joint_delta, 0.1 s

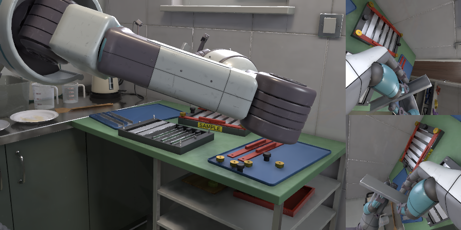R joints 86 61 -69 129 56 -27 140, 638 -15 268, 5 100 -2, 79 -5 -61, 25, tips 22 36 153, 30 80 154, 6 81 154. L joints 98 59 -77 122 77 -25 126, 680 11 300, 0 -100 0, -77 0 64, 1, tips 21 -46 153, 29 -66 155, 6 -68 155. Torso joints 434. Base. Camera -315 -945 477, 69 67 -27, 71 -71 2

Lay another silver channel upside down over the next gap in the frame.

R500500500500500500500485t501508498i500495498m500498499 L500500500500500500500504t500503500i500498500m500497500 B500500500
